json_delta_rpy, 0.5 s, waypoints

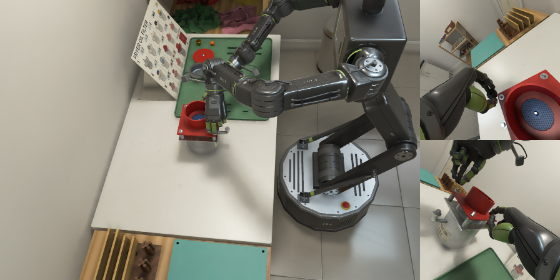R 562 56 896, 40 40 -82, 59 57 57, 0, tips 33 78 94, 29 110 121, 6 40 64, -10 38 58, -22 38 55. L 528 243 952, -1 0 -100, 6 -100 0, 20, tips 15 -29 124, 23 -64 125, 6 -65 125, -10 -43 56, -22 -42 50. Base. Camera 331 1073 2087, 15 -56 -82, -99 -12 -9

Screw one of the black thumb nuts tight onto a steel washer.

{"right": {"position": {"x": 0.7, "y": -0.7, "z": 0.3}, "thumb": {"thumb_x": 0.6, "thumb_y": -0.2, "thumb_z": 0.0}, "index": {"index_x": 0.0, "index_y": -0.2, "index_z": 0.1}, "middle": {"middle_x": 0.0, "middle_y": -0.7, "middle_z": 0.2}, "ring": {"ring_x": 0.0, "ring_y": 0.0, "ring_z": 0.6}, "little": {"little_x": 0.2, "little_y": 0.1, "little_z": -0.1}}, "left": {"position": {"x": 6.8, "y": -5.4, "z": -10.5}, "rotation": {"roll": 1.2, "pitch": -0.9, "yaw": 0.0}, "grip": 0.05, "thumb": {"thumb_x": 1.0, "thumb_y": -13.2, "thumb_z": -3.9}, "index": {"index_x": -0.7, "index_y": 7.0, "index_z": -2.0}, "middle": {"middle_x": 0.5, "middle_y": 7.1, "middle_z": -2.5}, "ring": {"ring_x": -0.2, "ring_y": 0.6, "ring_z": -0.1}, "little": {"little_x": 0.3, "little_y": 0.0, "little_z": -0.1}}, "base": {"forward": 0.0, "left": 0.6, "turn_left": 0.0}}
